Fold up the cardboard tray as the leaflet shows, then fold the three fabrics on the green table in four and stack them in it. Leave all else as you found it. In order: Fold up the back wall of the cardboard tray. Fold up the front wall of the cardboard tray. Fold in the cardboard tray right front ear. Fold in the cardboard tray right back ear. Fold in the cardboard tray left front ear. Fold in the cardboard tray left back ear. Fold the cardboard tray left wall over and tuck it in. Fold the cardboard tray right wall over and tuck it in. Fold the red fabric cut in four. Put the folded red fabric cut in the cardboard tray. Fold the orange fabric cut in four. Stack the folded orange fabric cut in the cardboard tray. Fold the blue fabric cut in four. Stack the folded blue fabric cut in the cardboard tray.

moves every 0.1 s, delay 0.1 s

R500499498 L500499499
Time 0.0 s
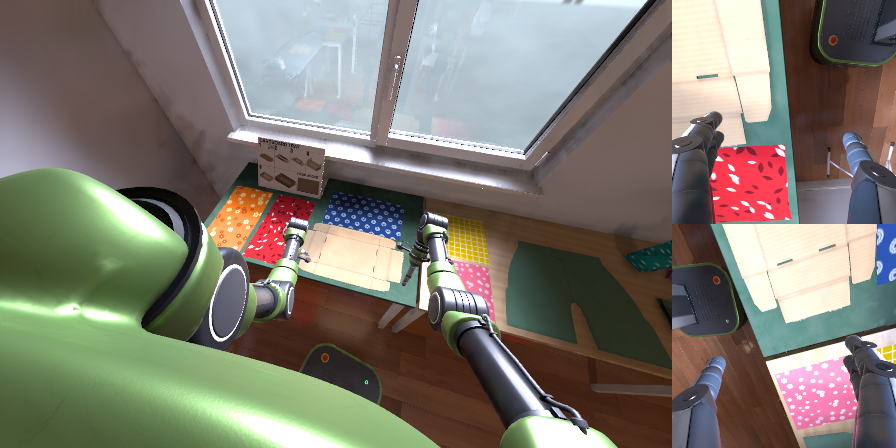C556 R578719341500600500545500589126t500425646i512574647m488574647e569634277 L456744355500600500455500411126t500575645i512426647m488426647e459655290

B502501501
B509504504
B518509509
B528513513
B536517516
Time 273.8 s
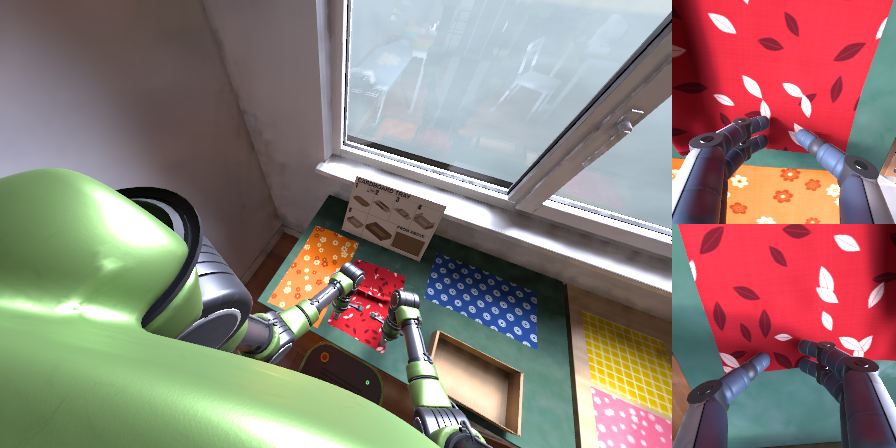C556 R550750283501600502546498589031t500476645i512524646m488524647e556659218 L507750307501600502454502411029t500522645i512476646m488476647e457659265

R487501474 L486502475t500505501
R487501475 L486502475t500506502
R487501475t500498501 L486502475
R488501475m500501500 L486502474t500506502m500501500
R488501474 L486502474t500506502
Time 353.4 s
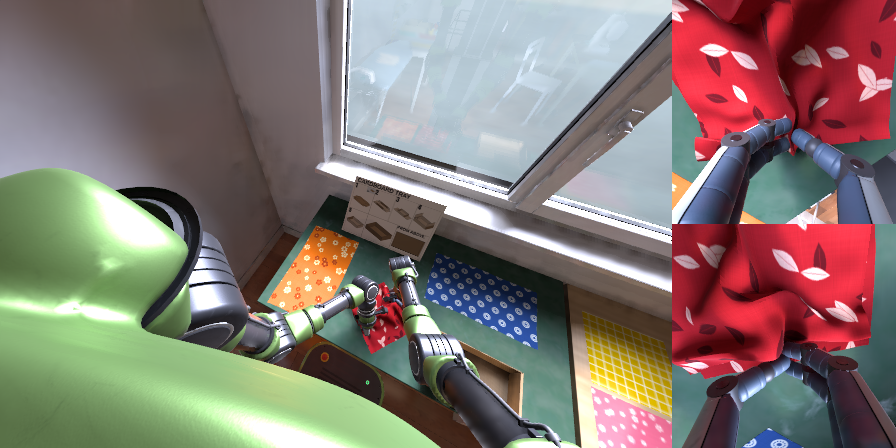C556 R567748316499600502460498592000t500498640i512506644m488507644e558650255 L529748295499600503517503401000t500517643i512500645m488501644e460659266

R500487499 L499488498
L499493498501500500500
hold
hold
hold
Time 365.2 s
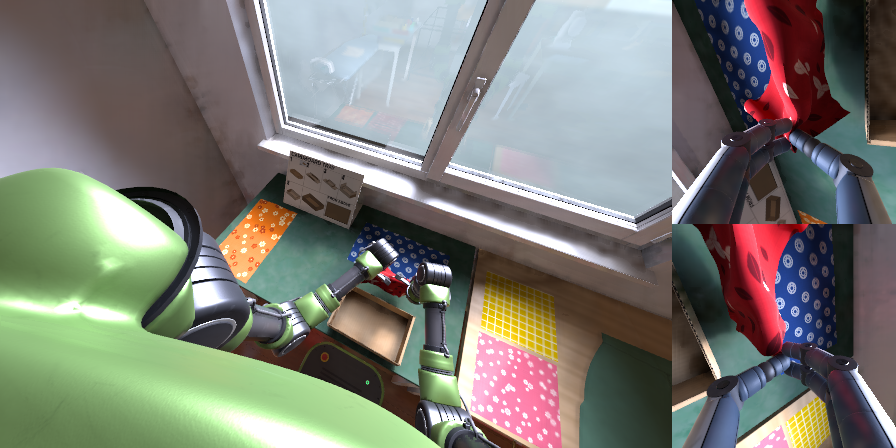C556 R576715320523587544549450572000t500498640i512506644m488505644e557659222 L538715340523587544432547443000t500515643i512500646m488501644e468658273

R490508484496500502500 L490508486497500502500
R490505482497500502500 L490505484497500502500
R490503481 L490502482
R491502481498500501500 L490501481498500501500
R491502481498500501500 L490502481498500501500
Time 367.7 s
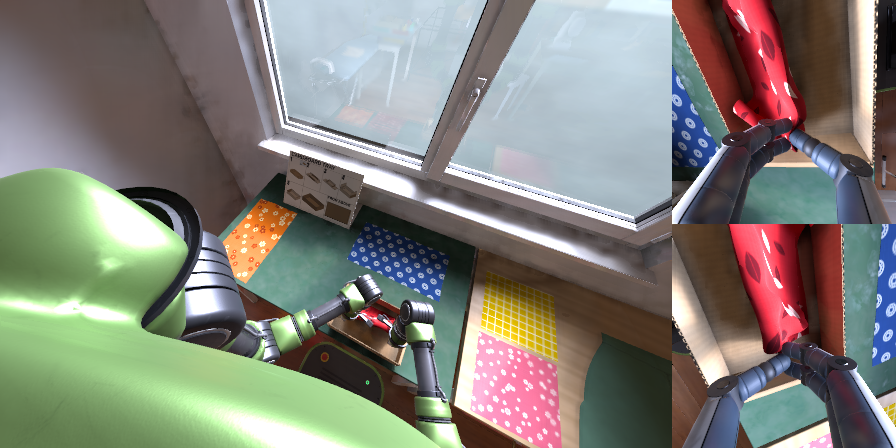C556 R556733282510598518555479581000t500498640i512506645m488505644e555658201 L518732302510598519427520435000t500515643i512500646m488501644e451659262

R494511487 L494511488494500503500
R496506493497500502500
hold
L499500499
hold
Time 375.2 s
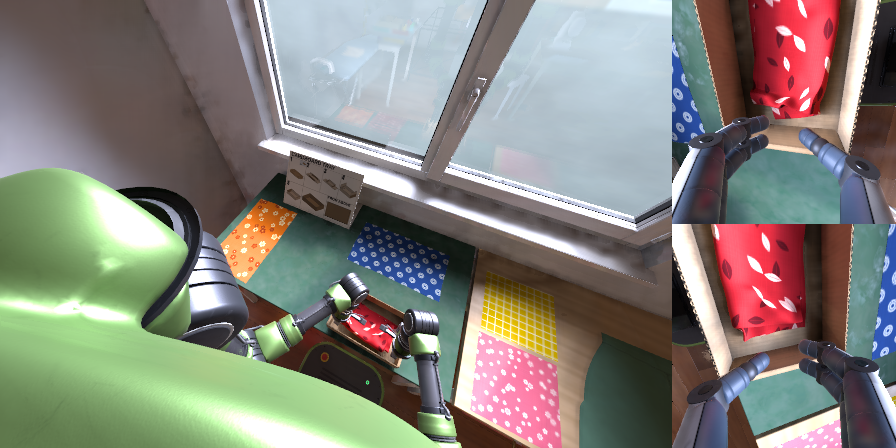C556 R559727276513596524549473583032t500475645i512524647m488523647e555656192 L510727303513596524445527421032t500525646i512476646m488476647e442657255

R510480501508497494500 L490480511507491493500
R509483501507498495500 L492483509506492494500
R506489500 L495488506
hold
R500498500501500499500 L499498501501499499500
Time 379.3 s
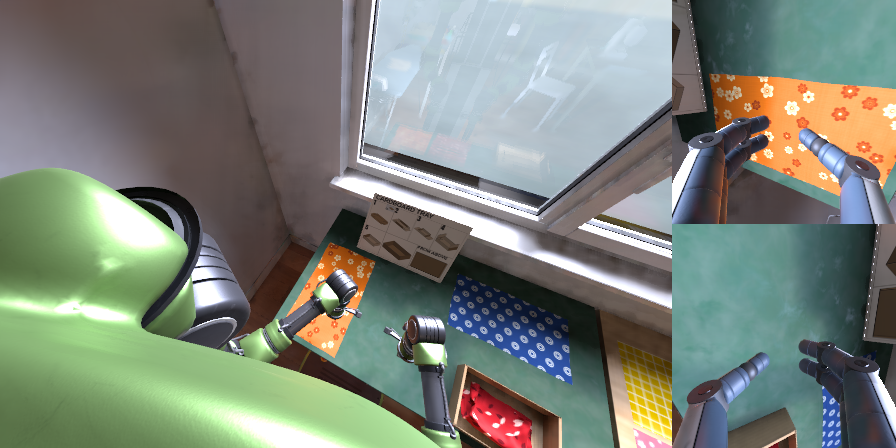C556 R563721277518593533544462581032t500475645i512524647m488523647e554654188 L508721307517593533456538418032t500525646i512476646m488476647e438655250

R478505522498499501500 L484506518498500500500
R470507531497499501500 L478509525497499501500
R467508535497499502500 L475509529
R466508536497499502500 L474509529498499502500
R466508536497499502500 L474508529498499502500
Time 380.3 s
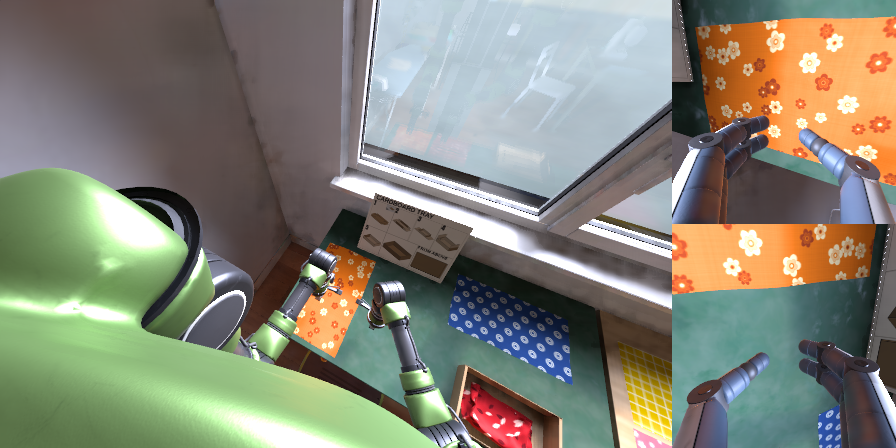C556 R539728302515595527544470585032t500475645i512524647m488523647e555659220 L490728327515595527457530415032t500525646i512476646m488476647e451658252

R472517529493499505500 L478517525493500504500
R475520526491500505500 L480520524492500505500
R476522525491500505500 L481522523491500505500
R477523524490500505500 L482523522490500506500
R478522523490500506500 L482522520490500506500
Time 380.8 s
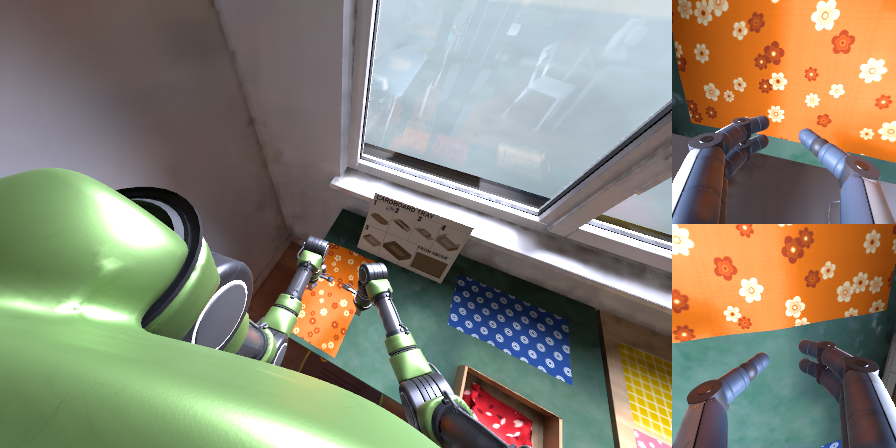C556 R527736314509598515545482588032t500475645i512524647m488523647e550655242 L481736338509598515455518412032t500525646i512476646m488476647e458659266

R485515516 L487515514493500504500
hold
hold
L501499498
hold
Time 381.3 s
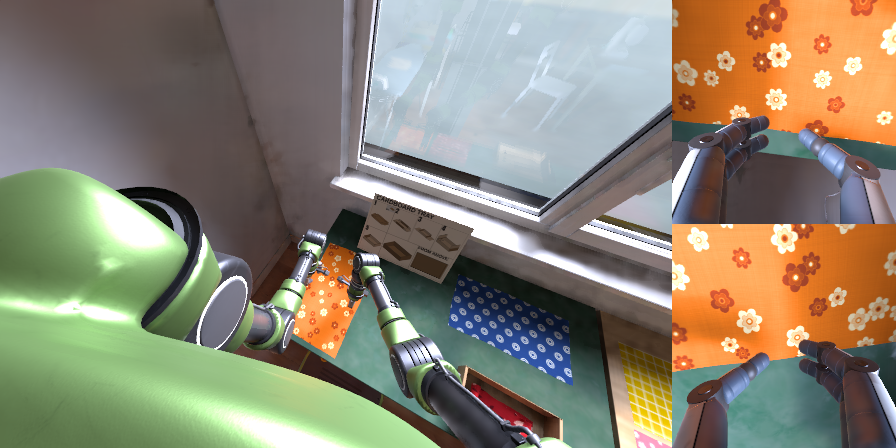C556 R523741318504600508545491589032t500475645i512524647m488523647e547651252 L476741342505600508455509411032t500525646i512476646m488476647e460658273

hold
hold
hold
L501500500
hold
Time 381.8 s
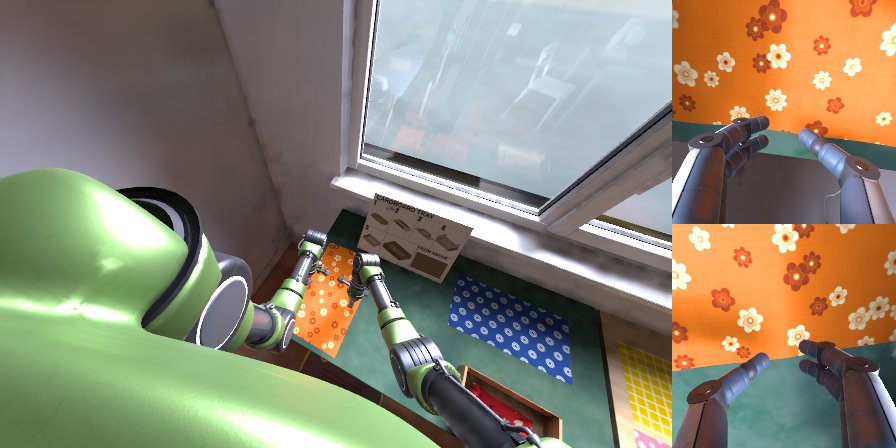C556 R523741319504600508545491589032t500475645i512524647m488523647e547651252 L477741342505600508455509411032t500525646i512476646m488476647e460658273

hold
L501499499
hold
hold
R502507500497500501500 L502507499497500502500
R502515500495500502500 L503514499495500503500
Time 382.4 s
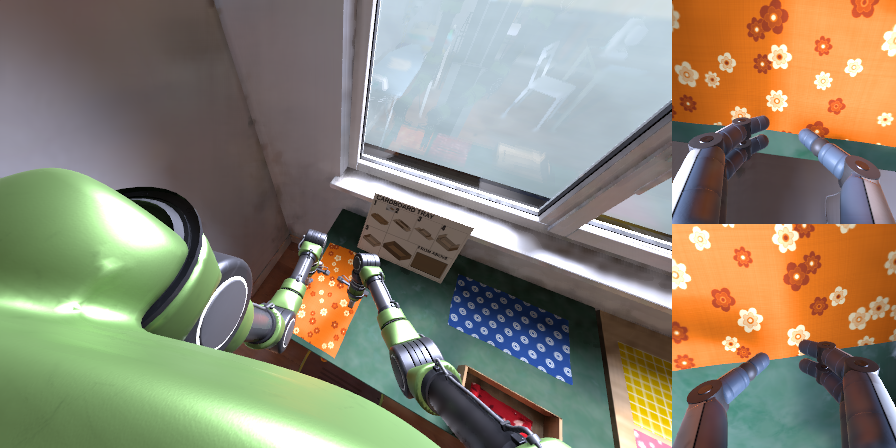C556 R523741319504600508545491589032t500475645i512524647m488523647e547651253 L477741342504600508455509411032t500525646i512476646m488476647e460658274

R502519500494500503500 L504519499495500503500
R501518500 L502519500496500502500
R501515499498500502500 L501515499
R500511498 L500511499
R500508498 L500508498
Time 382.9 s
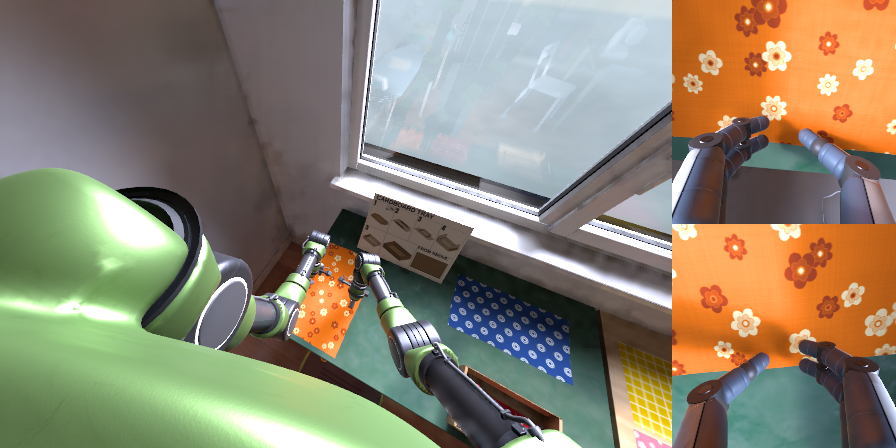C556 R523749318501600502545498589032t500475645i512524647m488523647e546645262 L478749342501600502455502411032t500525646i512476646m488476647e463657281

R500506498500500500500 L500506498
L500505499
L501505499500500500500
Ri500499500
Rt500499501m500501500 Lt500502501
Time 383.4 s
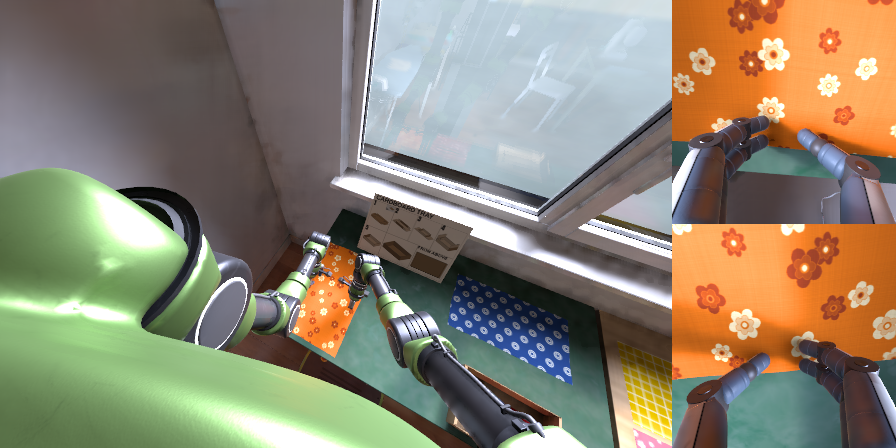C556 R523750320501600501545499589031t500476645i512524646m488523647e546644266 L478750343500600501455501411031t500524645i512476646m488476646e463657284

Rt500498501
L500504499t500502501
Rt500503501i500495500m500495500 Lt500496500i500504500m500504500
hold
Rt500504500 Li500504500m500504500
R501504499t500499500i500495500m500495500 Lt500502500i500504500m500504500
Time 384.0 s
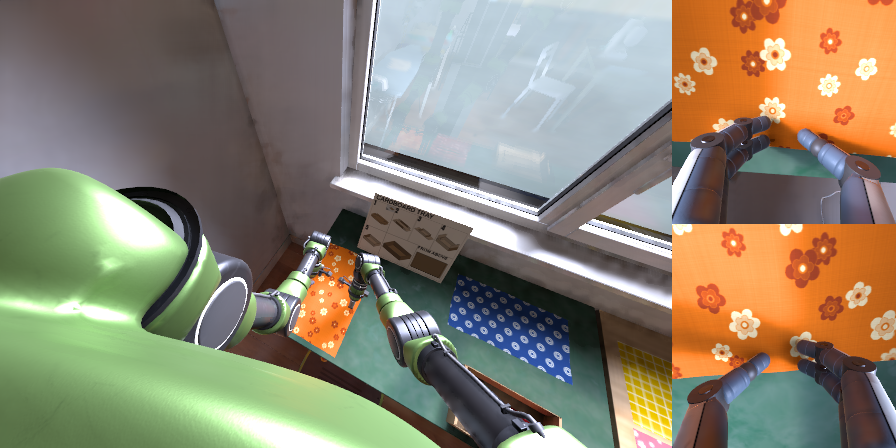C556 R523750320500600501545499589025t500477645i512520646m488519646e546644267 L478750343500600501455501411026t500522645i512479646m488480646e463657284

Ri500495500m500495500 Lt500503501i500504501m500504501
Li500504501m500504501
Ri500495500m500495500 Li500504500m500504500
Rt500499501i500496500m500496500 Li500505500m500505500
Ri500496500m500496500 Li500505500m500505500
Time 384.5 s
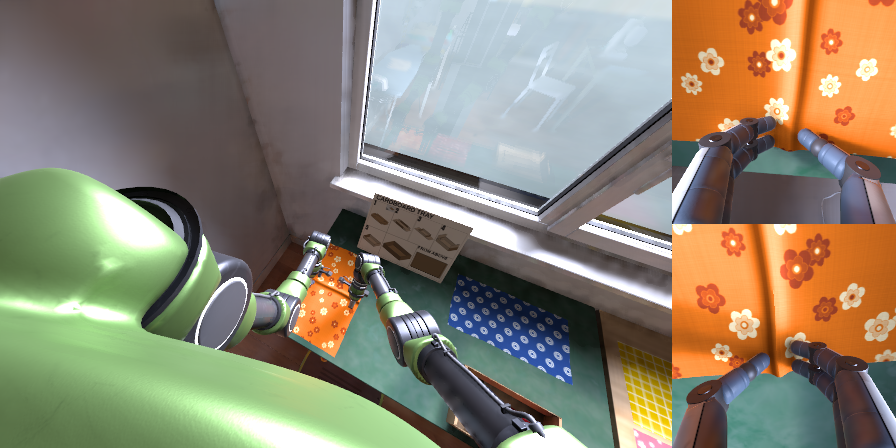C556 R523750320500600501545499589022t500476645i512514646m488514646e545644266 L478750343501600501455501411023t500524645i512484647m488484647e463657283

Ri500496500m500496500 Li500505500m500505500
Ri500496500m500496500 Li500505500m500505500
Ri500496500m500496500 Li500505500m500505500
Ri500496500m500496500 Li500505500m500505500
Ri500496500m500496500 Li500505500m500505500
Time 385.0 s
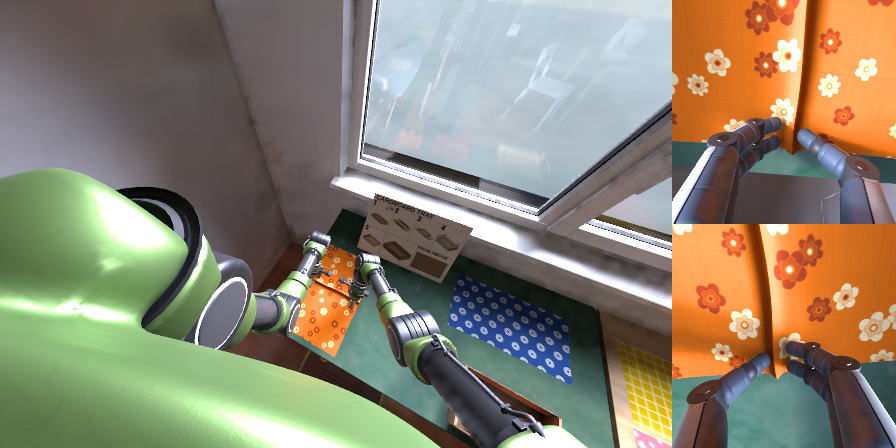C556 R523750320500600501545499589016t500476645i512509646m488508646e546644267 L478750343501600501455501411015t500523645i512491646m488491646e463657283

Ri500496500m500496500 Li500505500m500505500
Ri500496500m500496500 Li500505500m500505500
Ri500496500m500496500 Li500505500m500505500
Ri500496500m500496500 Lt500500501i500501500m500501500
Ri500498500m500499500 Lt500489497i500507496m500507496
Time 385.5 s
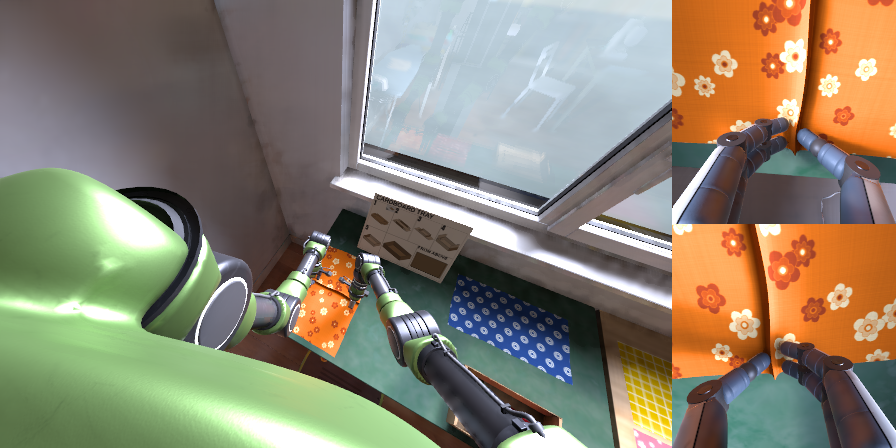C556 R523750320500600501545499589010t500476645i512503646m488502646e546644266 L478750343501600501455501411008t500523645i512498646m488498646e463657283

Rt500511497i500493496m500493496 Lt500477491i500515491m500515491
Rt500522492i500485492m500485492 Lt500471486i500520488m500520488
Rt500529487i500480488m500480488 Lt500476488
hold
hold
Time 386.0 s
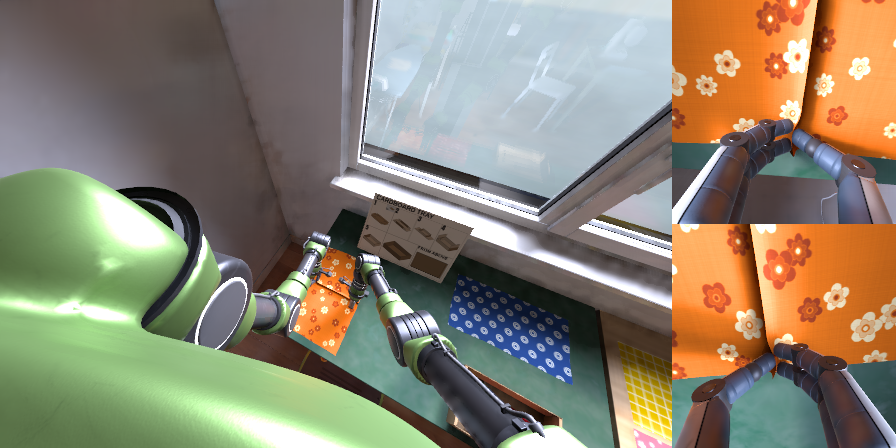C556 R523750319501600501545499589000t500483643i512497643m488498644e546644266 L478750342501600501455501411000t500517643i512501644m488503643e463657283

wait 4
R500493499502500499500 L500493499502500499500
R500483499504500498500 L500483499504500498500
R501474497506500497500 L501474498506500497500
R502469495508500496500 L502469497508500496500
R504467493509501495500 L504467495510501495500
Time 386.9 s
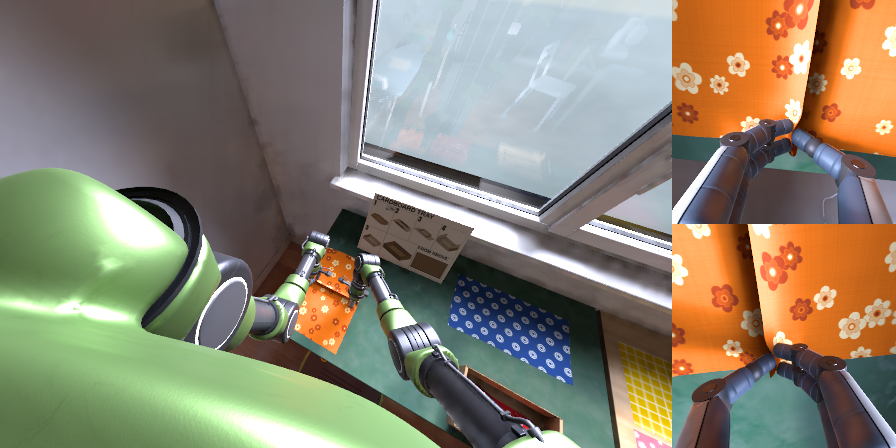C556 R523745318503600505545494589000t500483643i512497643m488498644e547650254 L478745342503600505455506411000t500517643i512502644m488503643e461658275

R505465492511501494500 L506466495512501494500
R507464491513502493500 L508464494513502493500
R508463490515502492500 L509464494514502493500
R508463489515502492500 L510463493515502492500
R509463489515502491500 L510463493515502492500
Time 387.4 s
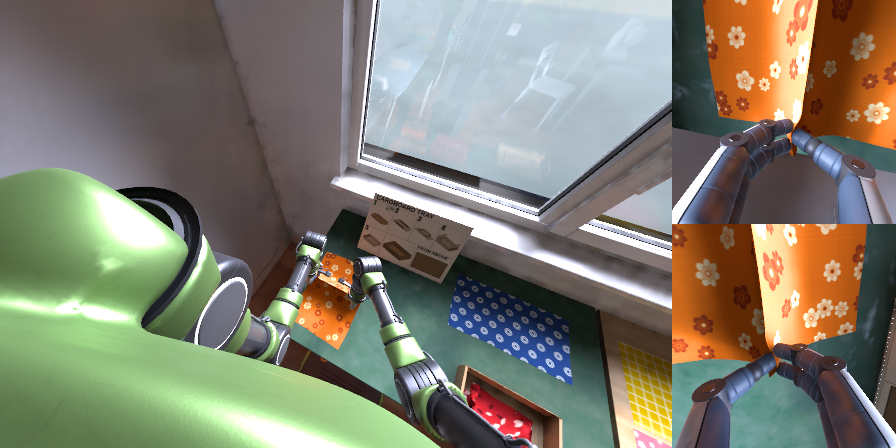C556 R526730317512597523546474585000t500483643i512497643m488498644e551657235 L481730341512597522454526415000t500517643i512502644m488503643e456659260

R510464489514503492500 L511464493515503492500
R512466489514503492500 L514466494514503493500
R515468490512504493500 L518468496512504493500
R518471490510505494500 L522470498510505494500
R521473491508506495500 L526473500508506495500
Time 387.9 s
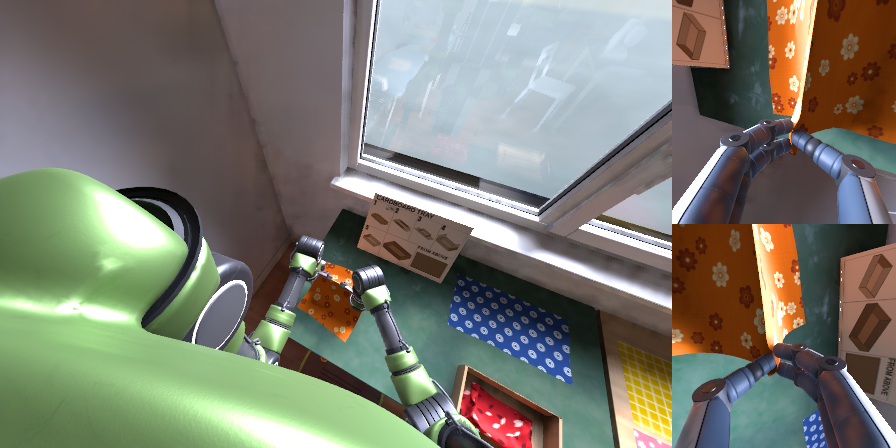C556 R531716313524589540545454576000t500483643i512497643m488498644e554659222 L487716340524588540455547424000t500517643i512502644m488503643e452657249

R523474491507507495500 L529475501507507496500
R524475492506507495500m500482490 L530475501506507496500
R524476491506507496500 L531475501506507495500
R524476492506506496500 L531475501505507495500
R524476491506507495500 L531475501505507495500
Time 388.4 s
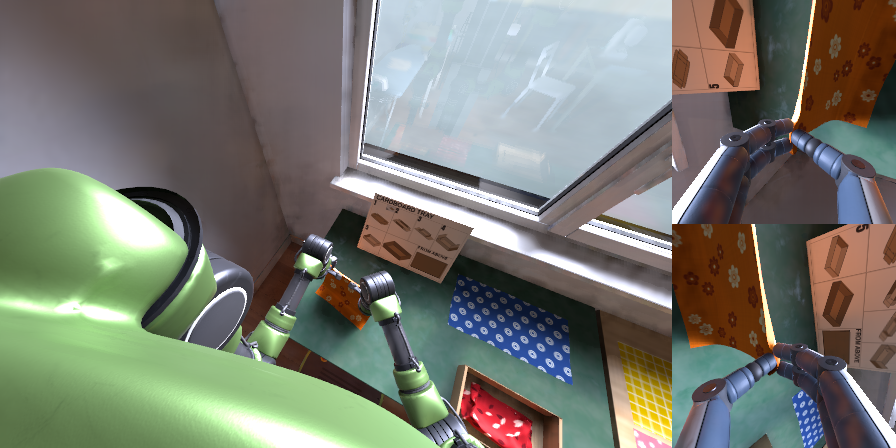C556 R540705310533583545549444567000t500483643i512497643m488498644e557659214 L499705340533583546451557433000t500516643i512502644m488503643e450657250

R524475492505507495500 L531475501505507496500
R524475491505507495500 L531476501506507496500
R524477492505507495500i500484491 L531477501505507496500
R524480491505507496500t500523489 L532479501505507496500
R524484490504508496500 L533483500503507496500
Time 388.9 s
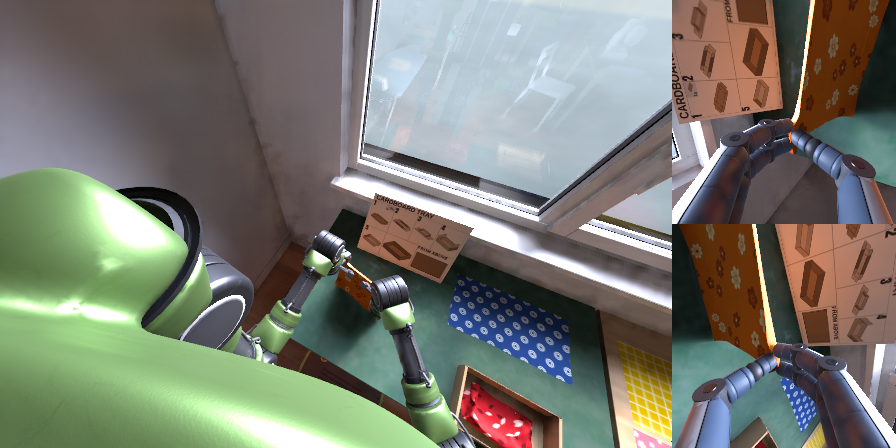C556 R551695307543577548551436557000t500484643i512497643m488497644e558659209 L513695341543577548449564443000t500516643i512502644m488503643e450658255

R525488489502508497500m500482489 L535488500503508497500
R526492488501509498500 L536493500502509498500
R526495488501509499500i500484490 L537496499501509499500
R526497488501509499500 L538497499500510499500
R526498488500509499500 L538497499500510499500
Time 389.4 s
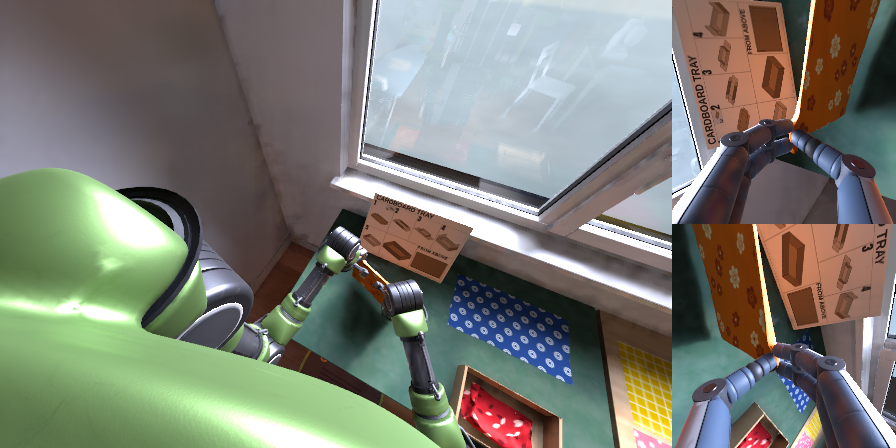C556 R563690302551574544556433548000t500484643i512497643m488497644e558658204 L530691341551574544444567452000t500516643i512502644m488503643e455659263

R526498488500509499500 L538497499500510500500
R525497489500510500500 L538497499500509500500
R525497489500510500500 L539497499500509500500
R525497489500510499500 L539498499500509499500
R525497489500509499500 L539498498500510499500
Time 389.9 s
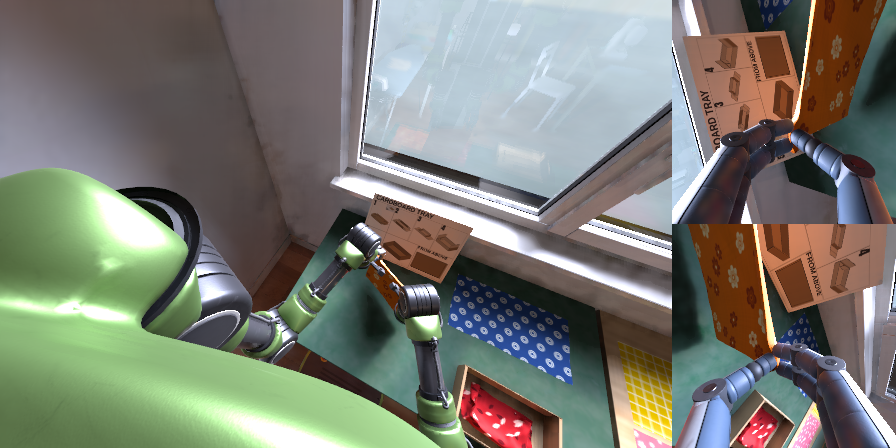C556 R572690298556574537562433541000t500484643i512497643m488497644e557658201 L544690341556574537439567459000t500516643i512502644m488503643e464659271

R525497489501509499500 L538498498500510500500
R525497489501509499500 L538497498501509500500
R525497490500509499500 L539497498501509500500
R525497490500509499500 L539497498501509499500
R523497491500509499500 L537498498500509499500
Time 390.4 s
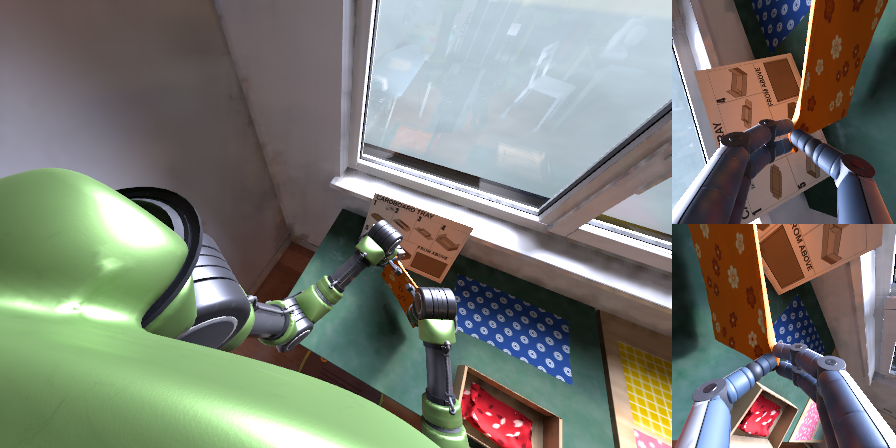C556 R583689294561573530566432532000t500484643i512497643m488497644e555658200 L561689340561573530434568468000t500516643i512502644m488503643e474657278

R516498493 L526498499
L513499499500504500500
hold
Li500518490
R499499499
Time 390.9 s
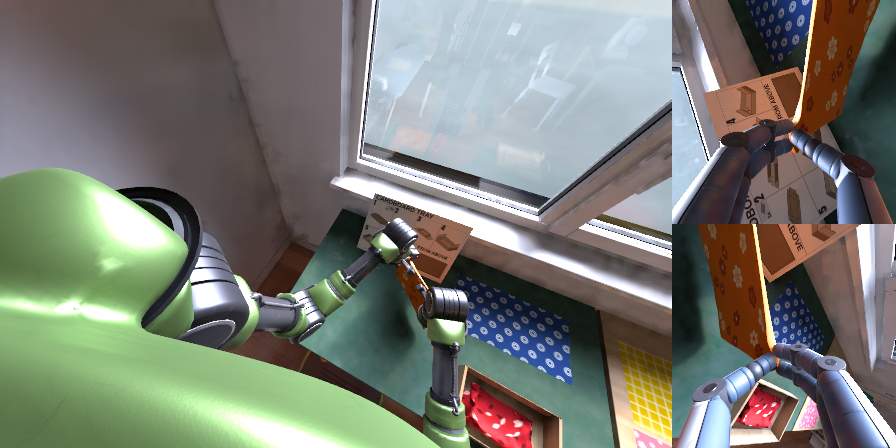C556 R588688292563573526568432528000t500484643i512497643m488497644e554657200 L570688339563573525432568473000t500516643i512502644m488503643e478655280

hold
hold
hold
hold
hold
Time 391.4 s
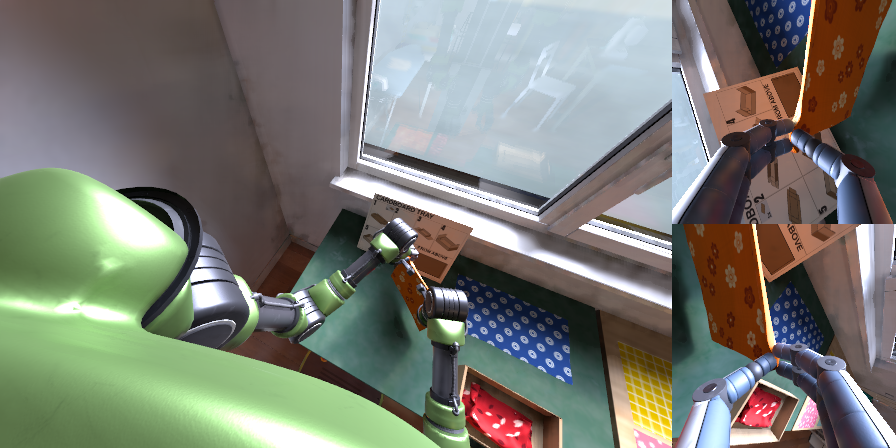C556 R588688292563573526567432528000t500484643i512497643m488497644e554657200 L570688339563573525432568473000t500516643i512502644m488503643e478655280

hold
Lm500516491
hold
hold
hold
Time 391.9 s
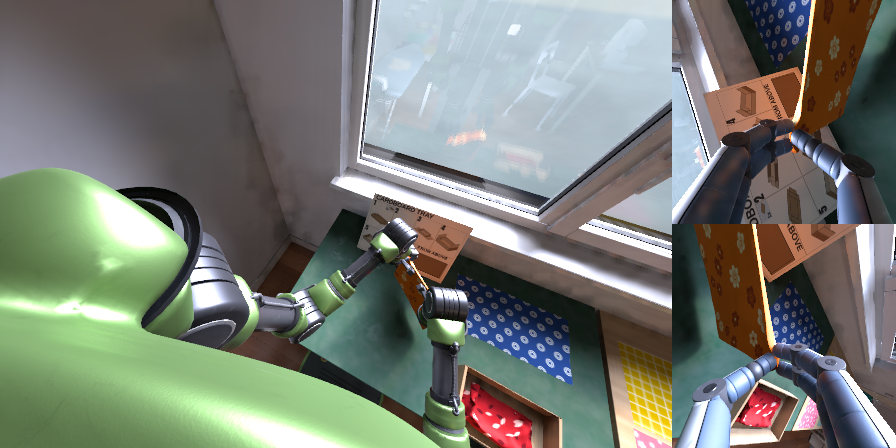C556 R589688292563573526567432528000t500484643i512497643m488497644e554657200 L570688339563573525432568473000t500516643i512502644m488504643e478655280

hold
hold
hold
hold
hold
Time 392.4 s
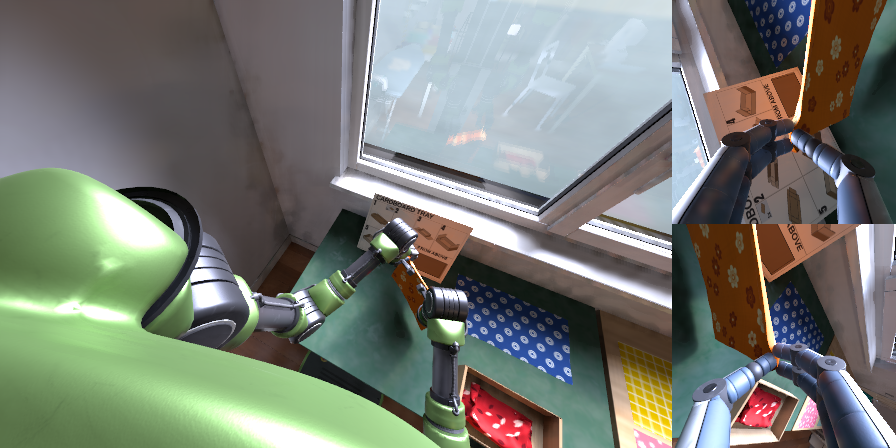C556 R589688292563573526567432528000t500484643i512497643m488497644e554657200 L570688339563573525432568473000t500516643i512502644m488504643e478655280

hold
hold
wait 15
R496506497500501501500 L496506498500500501500
R493512496499501502500 L493512497499500502500
R489518494499500503500 L489518495499500503500
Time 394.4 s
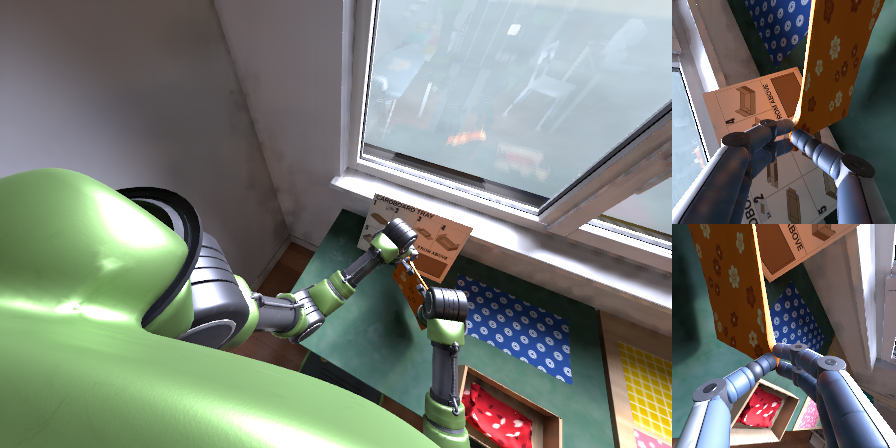C556 R588690292563574525568432527000t500484643i512497643m488497644e554657199 L569690339563574525432568472000t500516643i512502644m488504643e477656280

R487520493499500503500 L486519495499500503500
R483521492499500503500 L483521493499500503500
R481521491498500504500 L481521492499500503500
R478521490498500504500 L478522491499500504500
R476523489498500505500 L475522490498500504500
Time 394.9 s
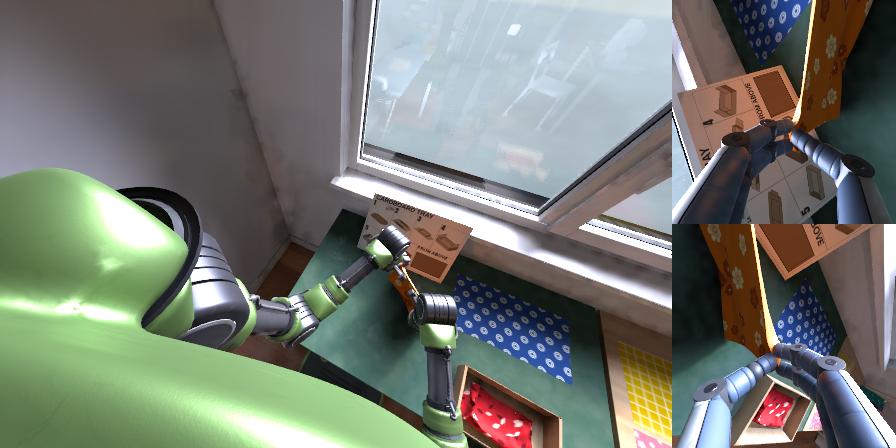C556 R581698289559577524571436529000t500484643i512497643m488497644e555657196 L562699336559577524429564471000t500516643i512502644m488504643e473657277

R474525488498500505500 L474523490498500505500
R473526487498499505500 L472525489498500505500
R471527487498499505500 L472526488498500506500
R471527487498500506500 L471527488498500506500
R470528487498500506500i500483490 L471527488498500506500
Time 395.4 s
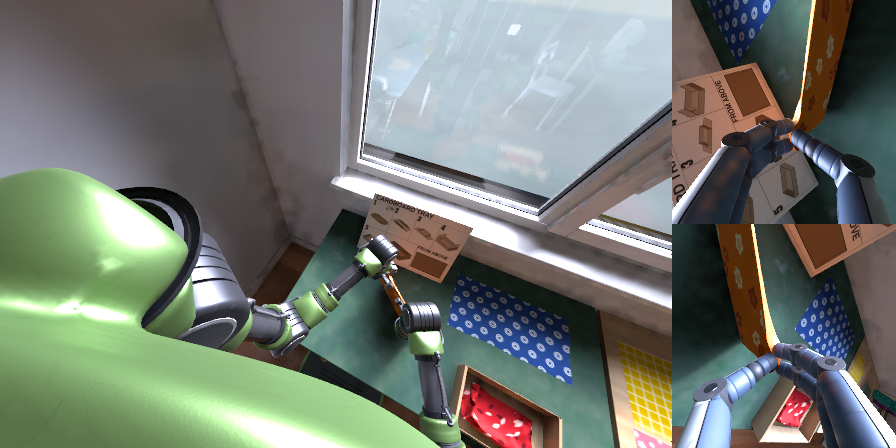C556 R570709285554581522575442531000t500484643i512497643m488497644e557656192 L551710332553582521424557469000t500516643i512502644m488504643e466658273

R471528487498500506500 L471528488498500505500
R470528486497500506500 L470528488498500505500
R471528486497500506500t500523489 L471527488498500506500
R470528486497500507500 L471527488498500506500
R471528486498500506500 L471527488498500506500
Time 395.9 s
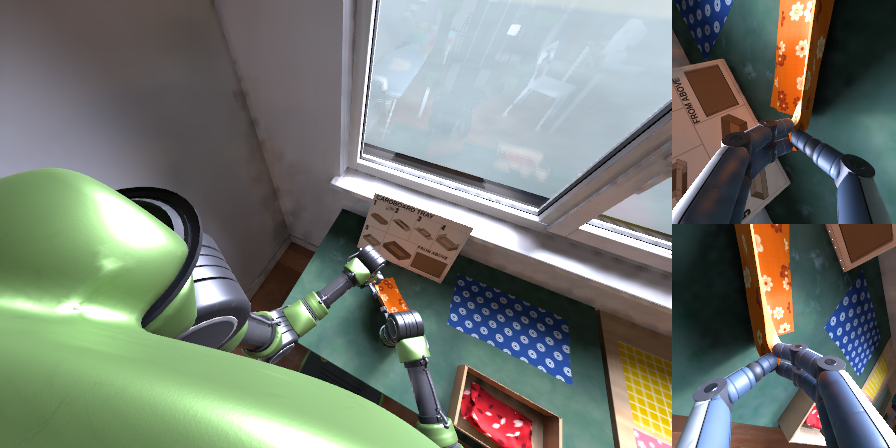C556 R558721280547586518580449532000t500485643i512497644m488497644e561655191 L539721327547586519420550467000t500516643i512502644m488504643e460659268

R471528486498500506500 L470527488498500506500m500516490
R471527486498499506500m500482489 L470526488498500506500
R470527486497499507500 L470526488498500506500
R470527486497500507500 L471526488498500505500
R470527486497500506500 L471526488498500505500
